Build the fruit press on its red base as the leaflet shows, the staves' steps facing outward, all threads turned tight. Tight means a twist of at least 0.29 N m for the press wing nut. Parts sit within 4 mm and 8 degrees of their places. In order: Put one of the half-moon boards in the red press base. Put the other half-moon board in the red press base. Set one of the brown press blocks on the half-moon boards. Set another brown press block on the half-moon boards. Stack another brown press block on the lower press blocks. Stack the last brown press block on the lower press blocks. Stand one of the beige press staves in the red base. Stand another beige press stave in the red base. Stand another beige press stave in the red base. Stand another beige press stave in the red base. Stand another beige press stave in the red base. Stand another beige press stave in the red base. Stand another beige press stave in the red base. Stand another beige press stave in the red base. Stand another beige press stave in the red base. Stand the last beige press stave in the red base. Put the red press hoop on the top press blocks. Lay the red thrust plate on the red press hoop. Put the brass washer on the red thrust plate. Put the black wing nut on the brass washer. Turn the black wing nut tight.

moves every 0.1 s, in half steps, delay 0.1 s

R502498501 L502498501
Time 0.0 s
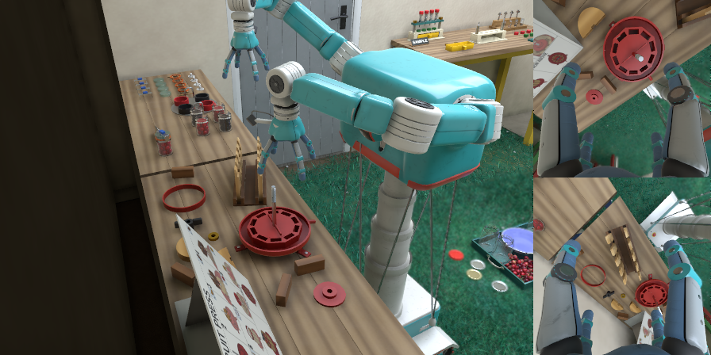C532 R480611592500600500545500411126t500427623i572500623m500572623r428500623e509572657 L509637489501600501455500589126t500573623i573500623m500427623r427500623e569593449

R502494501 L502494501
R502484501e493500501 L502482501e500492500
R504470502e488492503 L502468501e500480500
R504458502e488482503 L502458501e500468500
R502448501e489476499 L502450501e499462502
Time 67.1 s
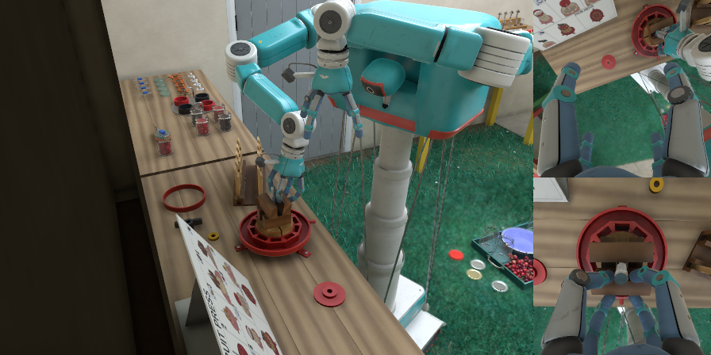C532 R505672505479597492539516591031t500478622i522500622m500523622r477500622e479595566 L531599465501600501429500571126t500573623i573500623m500427623r427500623e599560447

Ri483499492m501483492r515499494
Ri483499492m501483492r515499494
Rt500505498i491500496m501491496r508500497
Rt500501500i499500500m500499500r501500500
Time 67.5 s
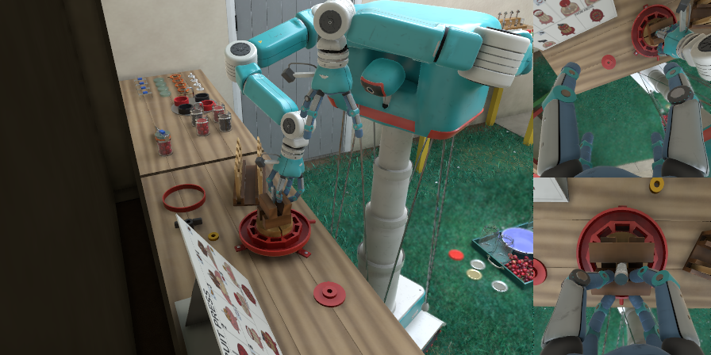C532 R505672505479597492539516591031t500478622i522500622m500523622r477500622e479595566 L531599466501600501429500571126t500573623i573500623m500427623r427500623e599560447

Rt500498500i501500500m500501500r499500500
Rt500497500i503500500m500503500r497500500
Rt500496500i503500500m500504500r496500500
Rt500495500i505500500m500505500r495500500
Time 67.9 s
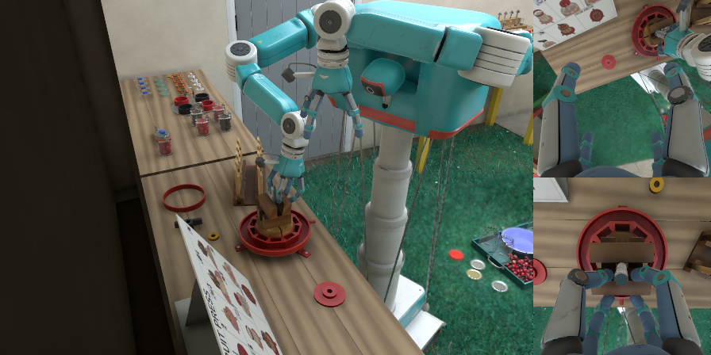C532 R505672505479597492539516591036t500475622i525500623m500525623r475500622e479595566 L531599466501600501429500571126t500573623i573500623m500427623r427500623e599560447

Rt500495500i506500500m500506500r494500500
Rm500504500r496500501
Rt500498501i502500500m500502500r498500501
Ri501500500
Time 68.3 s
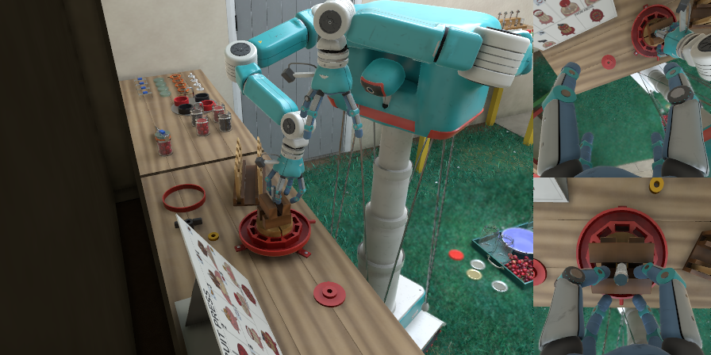C532 R505672505479597492539516591047t500470622i530500623m500530623r470500622e479596566 L531599466501600501429500571126t500573623i573500623m500427623r427500623e599560447

R502492501i499500500m500499500r501500500 L517498497
R502484501t500504499i493500499m500493499r507500499 L545502490
R504474502t500506498i492500498m500492498r508500498 L577506479
R504468502t500499500i501500500m500501500r499500500 L605508471
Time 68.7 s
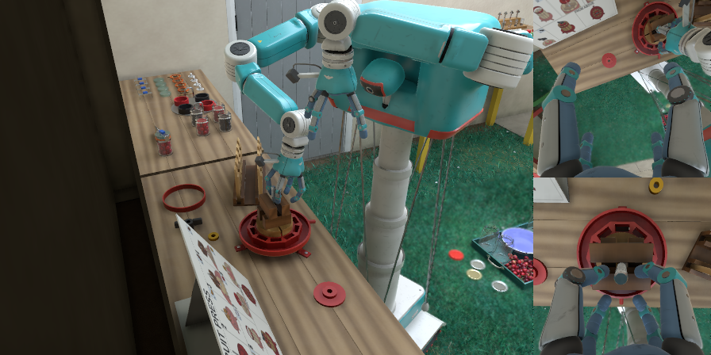C532 R504671505479597492539516591047t500470623i530500623m500530623r470500623e479595566 L535600464501600501429500571126t500573623i573500623m500427623r427500623e603560445

R501464503t500497501 L620510467499500502500
R501462503 L624512469
R502468501i503500501m500503501 L609510472498500499500
R502482501 L583506480
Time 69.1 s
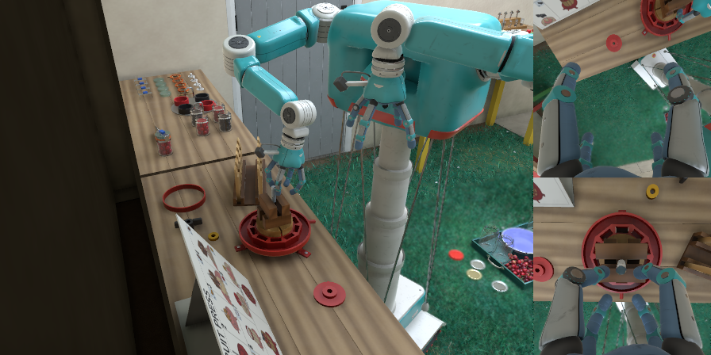C532 R505665505479597492539516591045t500470623i529500622m500529622r471500623e478591566 L556602458499600500429499571126t500573623i573500623m500427623r427500623e627562436

L550502489
L520500496
L504498500
hold
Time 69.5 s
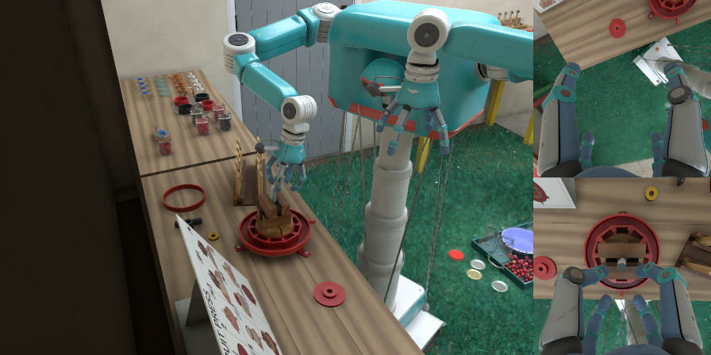C532 R505662505479597492539516591048t500469623i531500623m500531623r470500623e477590566 L571604454500600500429500571126t500573623i573500623m500427623r427500623e640563435

hold
hold
hold
L501494503
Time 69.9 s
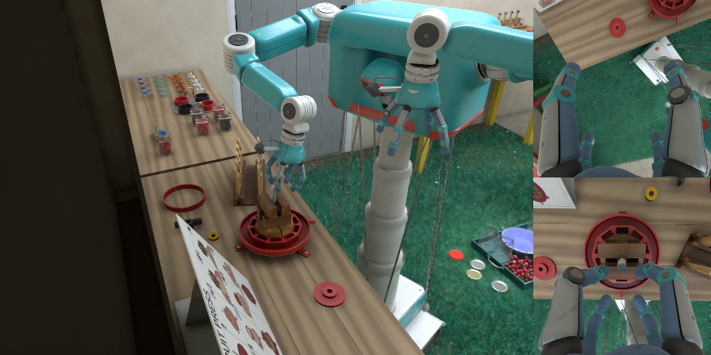C532 R505662505479597492539516591048t500469623i531500623m500531623r470500623e478590566 L571604454500600500429500571126t500573623i573500623m500427623r427500623e640563435

R502498501
hold
hold
Rt500498501i503500501m500502501r496500501
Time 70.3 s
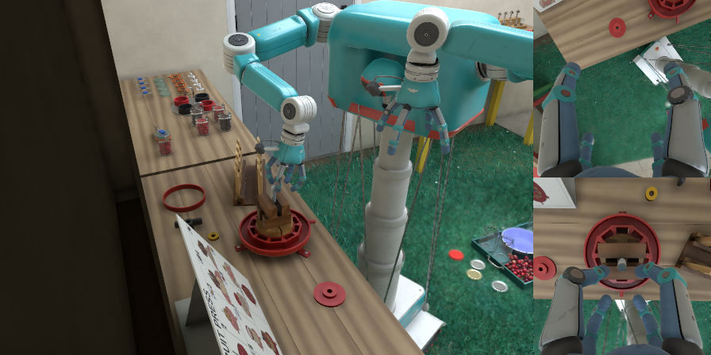C532 R505662505479597492539516591048t500469623i531500623m500531623r470500623e478590566 L571603454500600500429500571126t500573623i573500623m500427623r427500623e640563435

Rt500488503i514500502m500512503r484500503
Rt500477503i540500500m500527503r460500500
Rt500465500i552500493m500533500r448500492
Rt500469497i548500487m500532497r453500487
Ri532500484r468500484
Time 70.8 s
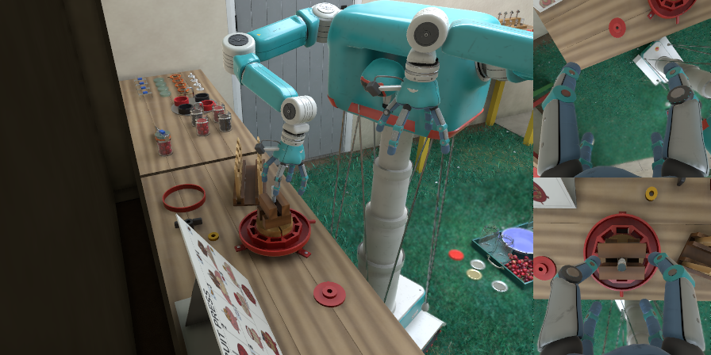C532 R505662505479597492539516591079t500454627i552500627m500546627r447500626e478590566 L571603454500600500429500571126t500573623i573500623m500427623r427500623e639563435

Rt500490497i517500488
Rr492500493
Rt500499500i506500495
R501490503500498500500t500511500m500492500
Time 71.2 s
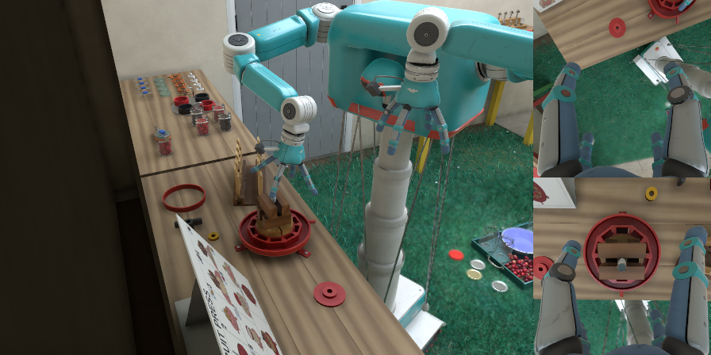C532 R505662505479597492539516591126t500427623i593500612m500572623r409500613e478590566 L571603454500600500429500571126t500573623i573500623m500427623r427500623e639563435

R500478504500496500500t500513500m500488500
R497466512503488499500t500512500
R493462523510472498500t500508499m500490499
R487466536514458498500t500506500m500490500
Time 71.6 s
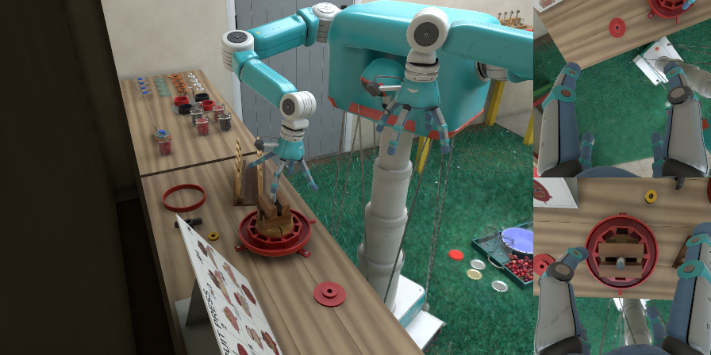C532 R505659505479598492537515592112t500438623i596500609m500563624r408500612e476587568 L571603454500600500429500571126t500573623i573500623m500427623r427500623e639563435

R484480548517446497500t500506500m500489500
R480490555517438497500t500506500m500488500
R480496555518434495500t500506500m500489500
R480498555518432495500t500507500m500489500
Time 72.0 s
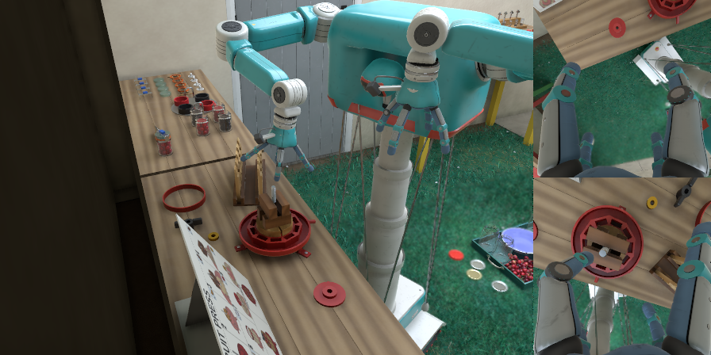C532 R501654515484599497498503600090t500446623i596500608m500550623r408500612e472582575 L571603454500600500429500571126t500573623i573500623m500427623r427500623e639563435

R480498555519434493500t500507500m500488500e483480541
R480498555517434493500t500508500m500488500
R479496552515434492500t500507500m500488500
R480498555514434489500t500510500m500487500
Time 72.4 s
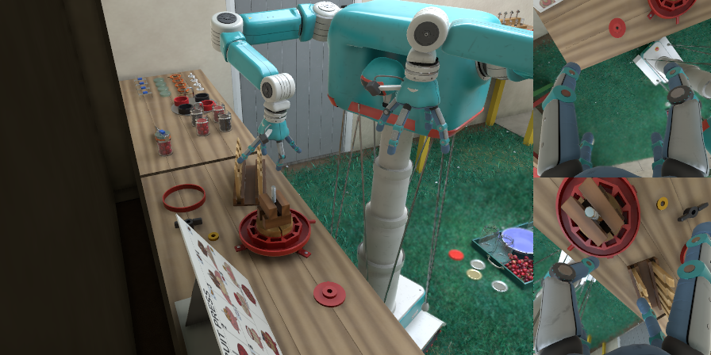C532 R497654526488599502456493589072t500453623i596500608m500539623r408500612e468578585 L571603454500600500429500571126t500573623i573500623m500427623r427500623e640562435

R478498554514434489500t500512500m500487500
R480500555512434488500t500512500m500487500
R480504555511434487500t500512500m500488500
R481516553511434487500t500513500m500494500
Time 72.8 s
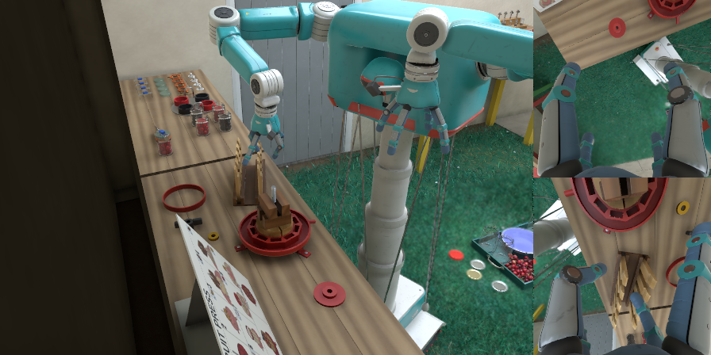C532 R492654539494599509415490551043t500467623i596500608m500523624r408500612e466576595 L571603454500600500429500571126t500573623i573500623m500427623r427500623e640562435

R480530550511436487500t500513500m500495499
R484542541508448488500t500505499m500495498
R489552528504464491500t500508496i498500502m500484493r497500498e498522513 L502498501
R494550517503478495500t500502499i499500500m500498499r496500496e501524498
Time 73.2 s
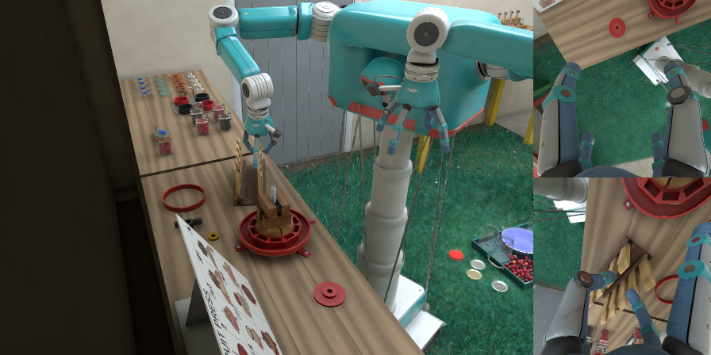C532 R488660549499599514400497508022t500481623i596500608m500516623r408500612e464579603 L571603454500600500429500571126t500573623i573500623m500427623r427500623e640562435

R498536508501490498500t500509497i498500501m500490495r498500498e501516494
R501520503t500513494i497500503m500486491r502500501e501514498
R501508503500500500500t500499501i503500498m500505502r498500498e501510498
Rt500499501i503500497m500501501r499500500
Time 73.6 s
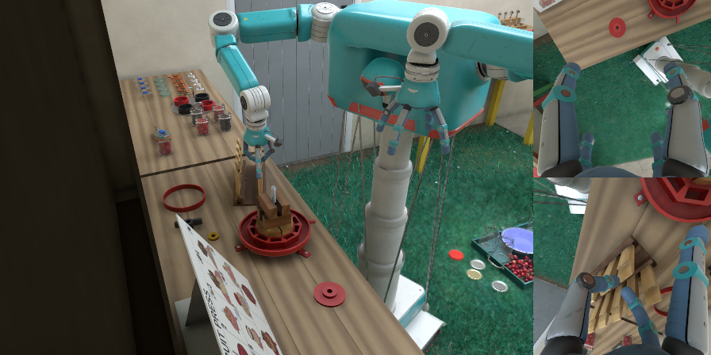C532 R487669552500599516400500498003t500489620i592500612m500505618r406500610e464583603 L571603454500600500429500571126t500573623i573500623m500427623r427500623e640562435

Rt500494505m500513507r497500498
Ri503500497
R502496501t500498502i502500498
R503500499i502500498
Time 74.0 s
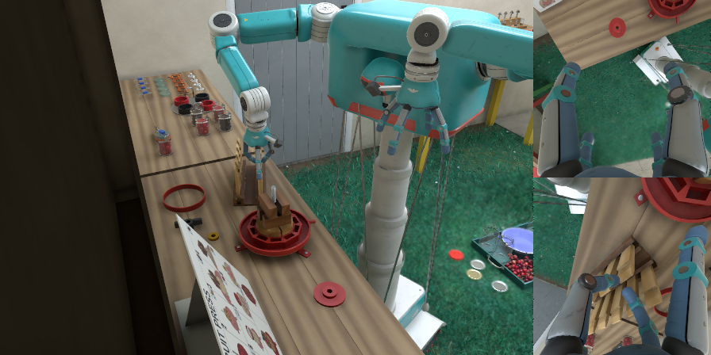C532 R487670552500599516400500498013t500486623i592500612m500512622r404500609e464583603 L571603454500600500429500571126t500573623i573500623m500427623r427500623e640562435

R500516491
R498532486i504500496m500501500
R498536490500502500500
R499530497
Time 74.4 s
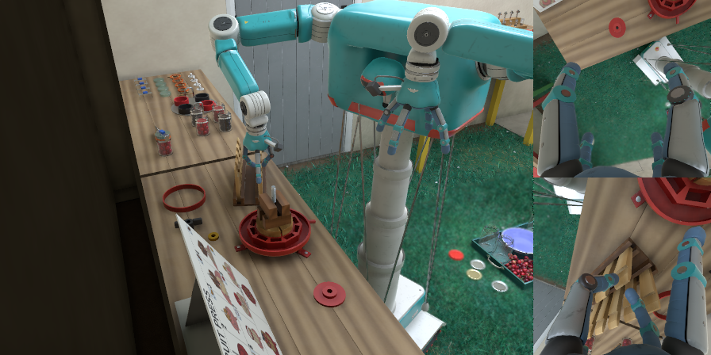C532 R487672551500599516400500498016t500485623i591500613m500515623r404500609e465586601 L571603454500600500429500571126t500573623i573500623m500427623r427500623e640562435

R500516500
hold
hold
hold
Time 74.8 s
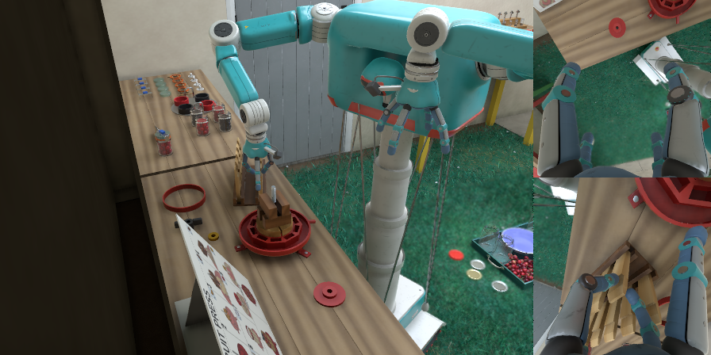C532 R487678550500599516400500499017t500485623i592500612m500515623r404500609e465588599 L571603454500600500429500571126t500573623i573500623m500427623r427500623e640562435

Rt500505500m500495500
hold
Rt500505500m500494500
Rt500506500m500494500
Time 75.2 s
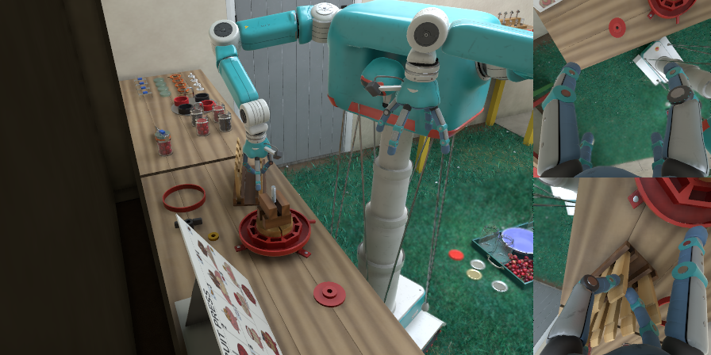C532 R487678550500599516400500499014t500487623i592500612m500514624r404500609e465588599 L571603454500600500429500571126t500573623i573500623m500427623r427500623e640562435

Rt500505500m500494500
Rt500501499m500497499
Rt500506495i503500497m500489493r501500501
Rt500513491i501500500m500480486r503500503
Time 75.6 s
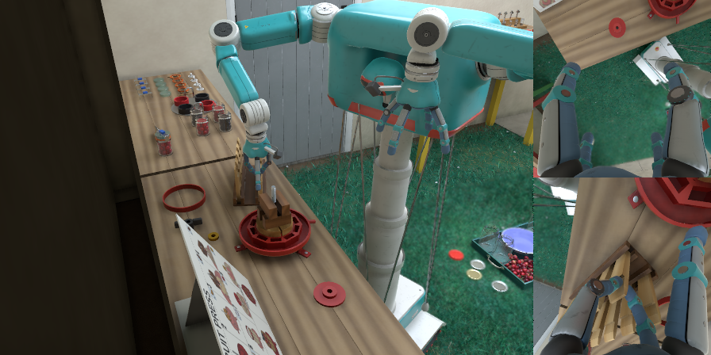C532 R487678549500599516400500499005t500492624i592500612m500510625r404500609e465588599 L571603454500600500429500571126t500573623i573500623m500427623r427500623e640562435

Rt500518488i498500502m500476482r506500505
Ri496500503m500477484r507500505
R502482501i495500504m500478484r506500505
R502454501t500516490i495500504r505500504
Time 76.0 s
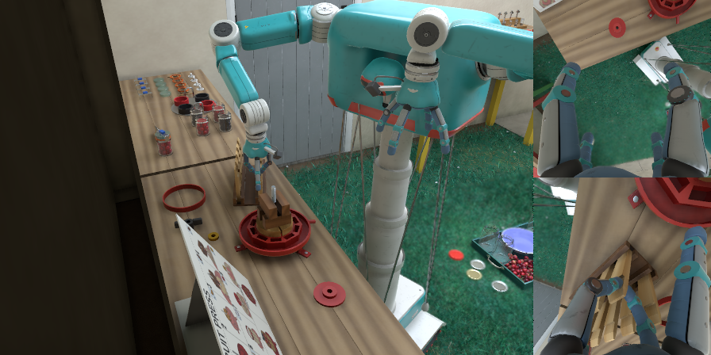C532 R487678550500599516400500499002t500492623i591500613m500508623r409500613e465588599 L571603454500600500429500571126t500573623i573500623m500427623r427500623e640562435

R511436496500502500500i495500503r506500504
R526436488500506500500
R551452472499514502500i498500501r503500502
R581476452499524502500i496500502r503500502
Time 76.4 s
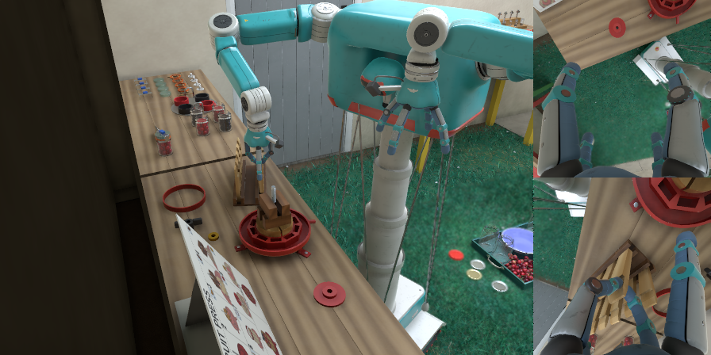C532 R488668549500599516400500500002t500492623i585500617m500508623r414500617e465583600 L571603454500600500429500571126t500573623i573500623m500427623r427500623e640562435

R602492440500530500500i495500503r504500502e520514412
R609496435498532499500r502500501
R607498430498534499500
R596496420500536500500i498500501r502500501
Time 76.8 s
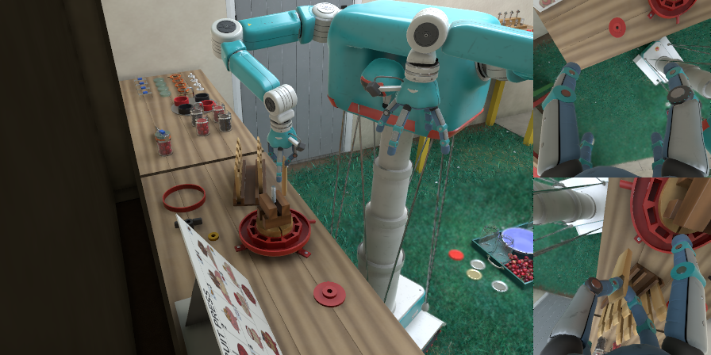C532 R509664535503599514402500521002t500492623i580500620m500508623r419500620e469585583 L571603454500600500429500571126t500573623i573500623m500427623r427500623e640563435

R576496406500536500500
R553498390499536502500
R524498381499536502500
R497498377498536499500
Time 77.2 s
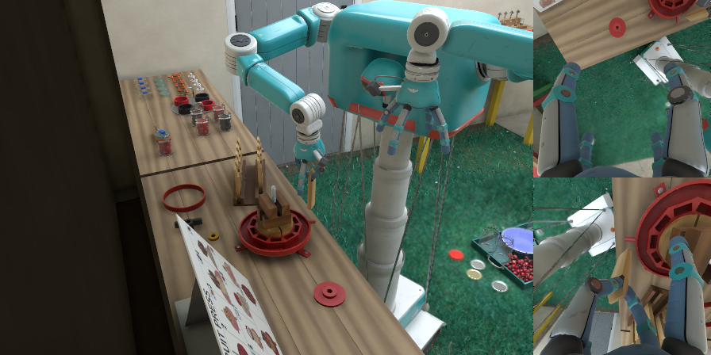C532 R526664515506599513411499546002t500492623i578500621m500508623r421500620e481590562 L571603454500600500429500571126t500573623i573500623m500427623r427500623e640562435

R465498388498538499500i499500500r502500501
R433498408500540500500
R420496439500536500500
R426496473500526500500i498500501
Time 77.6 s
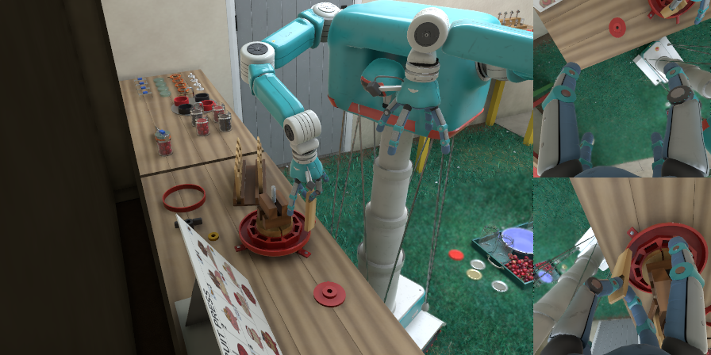C532 R519664491510599512428499570002t500492623i577500621m500508623r422500621e492593551 L571603454500600500429500571126t500573623i573500623m500427623r427500623e640562435

R449498495498514499500
R477498502497506501500
hold
hold
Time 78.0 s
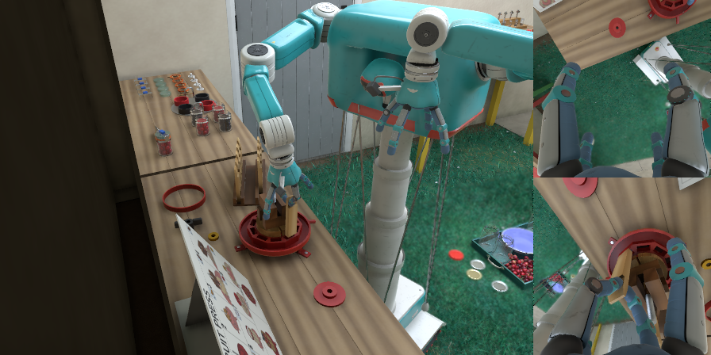C532 R508664487512599510438500578002t500492623i576500622m500508623r422500621e491593551 L571603454500600500429500571126t500573623i573500623m500427623r427500623e640562435

R492504503505500498500
R486510506511500496500
R490512506
R498510504
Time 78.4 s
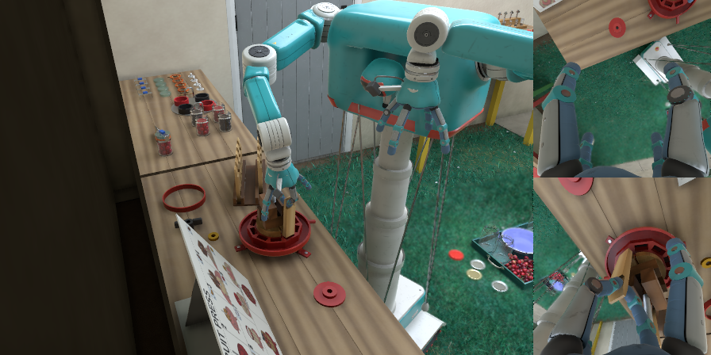C532 R506666488513598514438497578002t500492623i575500622m500508623r422500621e493594550 L571603454500600500429500571126t500573623i573500623m500427623r427500623e640562435

R502510501500500500500
R502508501
R501508503
R501506503
